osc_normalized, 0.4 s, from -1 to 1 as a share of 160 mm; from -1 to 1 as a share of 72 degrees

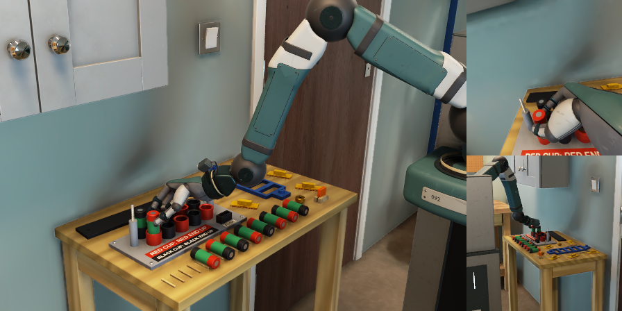R 417 -534 71, 75 -20 -63, -28 -96 -2, 11, tips 15 28 124, 15 64 125, 6 45 62. Base. Camera 1113 300 628, -70 -61 -35, -66 75 2

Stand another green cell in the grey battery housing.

[0.000, 0.000, -0.037, -0.001, 0.000, -0.002, 1.00, -0.002, -0.024, 0.006, -0.004, 0.016, 0.007, 0.000, 0.000, 0.000, 0.000, 0.000, 0.000]
